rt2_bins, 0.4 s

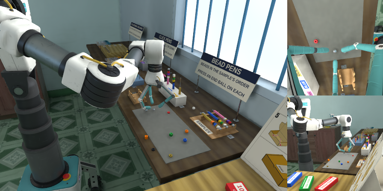R 556 -97 2, 0 0 -100, -86 51 0, 42, tips 0 -27 167, 24 14 167, -24 14 167. Base. Camera 332 -883 506, 19 87 -46, 98 -22 0

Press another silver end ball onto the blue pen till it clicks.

0 129 128 123 128 128 128 202 128 131 128 125 127 128 131 126 128 128 128 128
